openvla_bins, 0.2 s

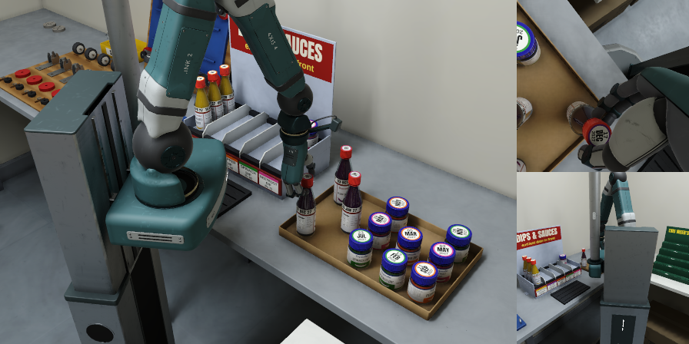R 114 22 1332, 35 35 87, -43 88 -18, 34, tips 16 21 124, 23 70 125, 6 71 125. Base. Camera 963, -3 -81 -58

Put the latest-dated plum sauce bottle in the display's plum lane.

128 128 128 128 128 128 91 127 125 128 128 126 128 128 131 128 128 128 128
